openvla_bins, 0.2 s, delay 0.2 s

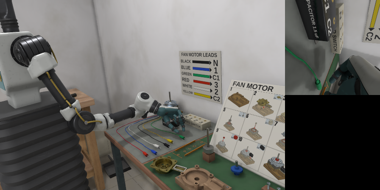R 174 162 1003, 43 75 -50, 88 -22 42, 9, tips 15 29 124, 15 64 126, 6 44 74, -10 40 66, -22 39 59. Base. Camera 480, -12 -96 -26

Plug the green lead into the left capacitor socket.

130 138 129 128 130 129 25 128 128 128 128 128 128 128 128 128 128 128 128 128 128 128 128 128 128
